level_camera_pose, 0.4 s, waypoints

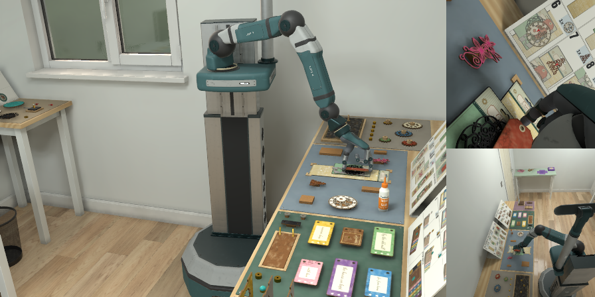R 462 783 1679, -7 97 -22, 94 -1 -34, 55, tips 16 -1 125, 15 95 126, 6 44 71. Base. Camera 807, -2 37 93, 100 6 0
R616696670493597478594499466055t500500500i500500500m500500500 B500500500

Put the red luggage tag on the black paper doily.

R616696670493597478594499466060t500496500i500504500
